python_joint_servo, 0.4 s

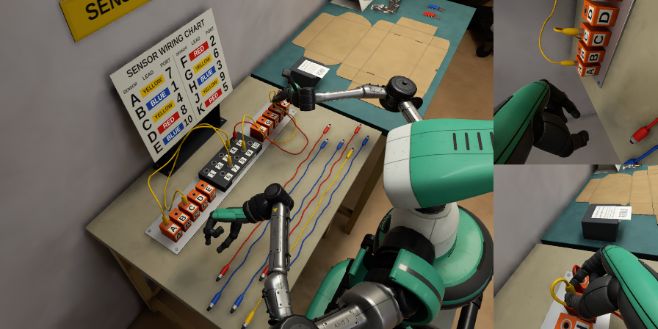R joints 112 51 -88 102 -140 97 -31, 675 -284 955, 70 6 -71, 5 -100 -4, 2, tips 15 33 124, 16 57 126, 6 45 63, -11 43 56, -22 42 50. L joints 147 62 -119 129 53 -99 43, 509 323 961, 1 73 -69, -100 0 -1, 11, tips 16 -29 124, 15 -65 125, 6 -44 74, -10 -40 66, -21 -39 59. Torso joints 130. Base. Camera 224 624 1805, 34 -53 -78, -83 -55 2
right.servo_j([1.948, 0.889, -1.529, 1.782, -2.437, 1.690, -0.549])
right.gripper.move(0.002)
right.move_thumb(0.015, 0.033, 0.124)
right.move_index(0.016, 0.057, 0.126)
right.move_middle(0.006, 0.045, 0.063)
right.move_ring(-0.011, 0.043, 0.056)
right.move_little(-0.022, 0.042, 0.050)
left.servo_j([2.565, 1.081, -2.079, 2.250, 0.933, -1.736, 0.745])
left.gripper.move(0.011)
left.move_thumb(0.016, -0.029, 0.124)
left.move_index(0.015, -0.065, 0.125)
left.move_middle(0.006, -0.044, 0.074)
left.move_ring(-0.010, -0.040, 0.066)
left.move_little(-0.021, -0.039, 0.059)
torso.move(0.130)
base.move(0.000, 0.000, 0.000)

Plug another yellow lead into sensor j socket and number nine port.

right.servo_j([1.938, 0.888, -1.533, 1.780, -2.444, 1.682, -0.540])
right.gripper.move(0.000)
right.move_thumb(0.015, 0.043, 0.122)
right.move_index(0.017, 0.046, 0.122)
left.servo_j([2.564, 1.081, -2.079, 2.250, 0.933, -1.736, 0.745])
left.move_index(0.014, -0.066, 0.126)
left.move_middle(0.006, -0.043, 0.073)
left.move_little(-0.021, -0.039, 0.060)
